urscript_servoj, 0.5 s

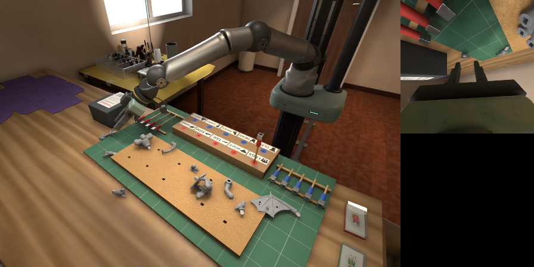R joints 20 64 -21 49 11 24 12, 776 -444 63, 53 -48 -70, 67 74 0, 31. Torso joints 449. Base. Camera 1122 138 491, -66 -44 -61, -56 83 0
servoj([0.3559, 1.1182, -0.3595, 0.8606, 0.1899, 0.4176, 0.2057])
rq_move(182)
set_torso([0.449])
set_base([0.000, 0.000, 0.0000])

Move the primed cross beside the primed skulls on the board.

servoj([0.3712, 1.1674, -0.3683, 0.8014, 0.1930, 0.4148, 0.2216])
set_base([0.000, 0.000, -0.0003])
